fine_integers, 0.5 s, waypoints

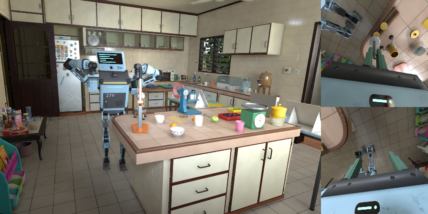R 338 -235 322, 0 1 -100, 0 -100 -1, 79. L 340 229 320, 0 0 -100, 86 51 0, 11. Base. Camera 2662 -245 603, -93 30 -21, 30 95 3
33830,-23465,32222,-31329,0,20,7899,33961,22930,32018,15543,27286,-16,1132,0,0,0

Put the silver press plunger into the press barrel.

33902,-23610,32179,-31303,0,4,7899,34014,22806,32070,15557,27304,10,651,-2761,3297,1317
